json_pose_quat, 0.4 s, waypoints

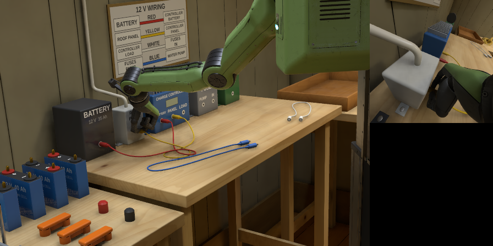R 485 -605 30, 29 -6 -95, -59 -80 -13, 0, tips 15 36 105, 18 57 108, 7 45 62, -10 43 56. Base. Camera 316 1088 530, 1 -96 -27, -100 0 -6
{"arm": {"position": [0.485, -0.605, 0.030], "rotation": [0.020, -0.936, 0.318, -0.150], "gripper": 0.000, "thumb": [0.015, 0.036, 0.105], "index": [0.018, 0.057, 0.108], "middle": [0.007, 0.045, 0.062], "ring": [-0.010, 0.043, 0.056]}, "base": [0.000, 0.000, 0.000]}

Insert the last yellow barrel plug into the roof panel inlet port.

{"arm": {"position": [0.485, -0.605, 0.029], "rotation": [0.020, -0.936, 0.317, -0.150], "gripper": 0.006, "thumb": [0.015, 0.031, 0.106], "index": [0.018, 0.062, 0.108], "middle": [0.007, 0.045, 0.063]}}
